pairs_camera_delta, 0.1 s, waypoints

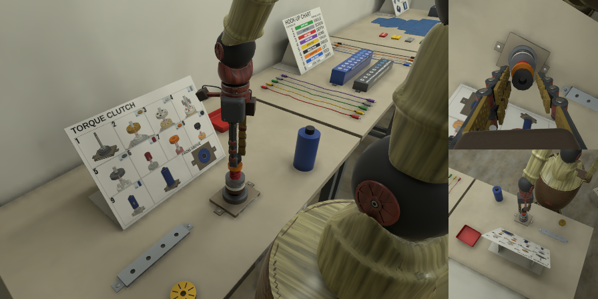R 29 12 768, 2 80 60, -21 59 -78, 42. Base. Camera 638, -2 -80 -60

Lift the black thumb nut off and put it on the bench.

position x=-1 y=+0 z=+0 rotation rx=+0.1 ry=+2.6 rz=+1.9 grip=-3 | base forward=+1 left=+0 turn_left=+0.0
